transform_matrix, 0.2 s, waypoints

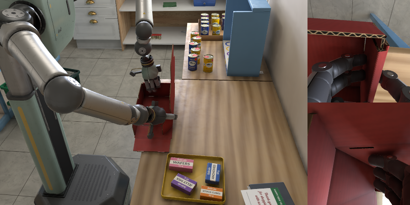R 536 -79 836, 38 73 -57, -92 34 -17, 49, tips 0 -37 145, 23 23 142, 0 30 147, -23 30 147. L 466 104 845, 20 2 -98, -2 100 2, 4, tips 0 26 142, 23 3 140, 0 4 136, -23 24 82. Base. Camera 647 -1094 1642, -13 80 -58, 99 12 -5
right matrix: -0.066 -0.924 0.376 0.536 -0.591 0.340 0.732 -0.079 -0.804 -0.173 -0.569 0.836; gripper: 0.049; thumb: 0.000 -0.037 0.145; index: 0.023 0.023 0.142; middle: 0.000 0.030 0.147; ring: -0.023 0.030 0.147
left matrix: -0.980 -0.017 0.196 0.466 -0.013 1.000 0.021 0.104 -0.197 0.018 -0.980 0.845; gripper: 0.004; thumb: 0.000 0.026 0.142; index: 0.023 0.003 0.140; middle: 0.000 0.004 0.136; ring: -0.023 0.024 0.082
base: 0.000 0.000 0.000

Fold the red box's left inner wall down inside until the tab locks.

right matrix: -0.076 -0.921 0.383 0.535 -0.601 0.348 0.719 -0.083 -0.795 -0.176 -0.580 0.820; gripper: 0.047; thumb: 0.000 -0.034 0.145; index: 0.023 0.030 0.146
left matrix: -0.985 -0.015 0.172 0.464 -0.013 1.000 0.014 0.111 -0.172 0.012 -0.985 0.827; gripper: 0.000; thumb: 0.000 0.004 0.136; index: 0.023 0.008 0.138; middle: 0.000 0.010 0.133; ring: -0.023 0.020 0.096
